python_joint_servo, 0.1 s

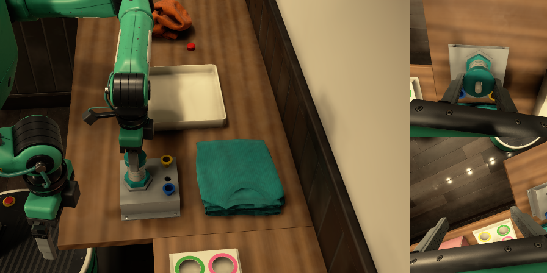R joints -6 122 17 107 123 -89 23, 464 -456 266, 0 0 -100, 0 100 0, 110. L joints 101 -4 -90 78 -80 92 -93, 535 -161 133, 0 1 -100, -9 100 1, 50. Torso joints 596. Base. Camera 758 -985 1077, -5 69 -72, 99 11 3
right.servo_j([-0.113, 2.134, 0.305, 1.864, 2.152, -1.555, 0.410])
right.gripper.move(0.110)
left.servo_j([1.756, -0.066, -1.568, 1.364, -1.388, 1.603, -1.623])
left.gripper.move(0.050)
torso.move(0.596)
base.move(0.000, 0.000, 0.000)

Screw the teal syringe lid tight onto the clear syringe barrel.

right.servo_j([-0.114, 2.134, 0.305, 1.865, 2.151, -1.554, 0.410])
left.servo_j([1.744, -0.063, -1.556, 1.371, -1.410, 1.609, -2.093])
left.gripper.move(0.046)
